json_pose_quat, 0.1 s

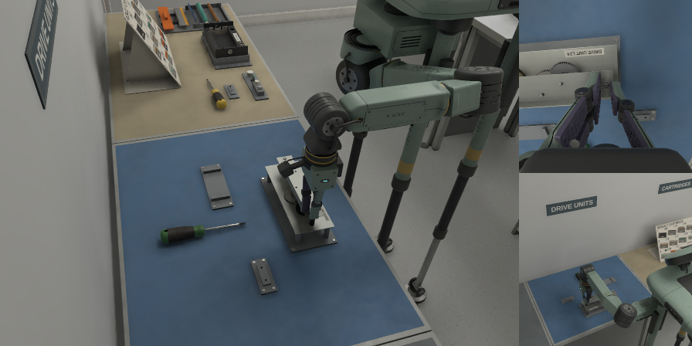R 504 361 103, 0 0 -100, 8 100 0, 13. Base. Camera 831 999 814, -23 -72 -66, -96 28 2
{"arm": {"position": [0.504, 0.361, 0.103], "rotation": [0.002, -0.042, -0.999, 0.001], "gripper": 0.013}, "base": [0.000, 0.000, 0.000]}

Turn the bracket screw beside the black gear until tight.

{"arm": {"position": [0.504, 0.363, 0.102], "rotation": [0.001, 0.222, -0.975, 0.001]}}
